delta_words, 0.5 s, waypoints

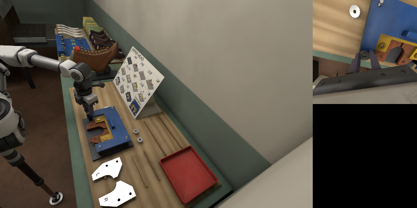R -266 559 539, 0 100 0, 84 0 -54, 27. Base. Camera 649, 10 65 76, 99 -15 0

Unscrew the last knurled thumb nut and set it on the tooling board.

R down 1 near 1 ccw 69 close 27 B499500500
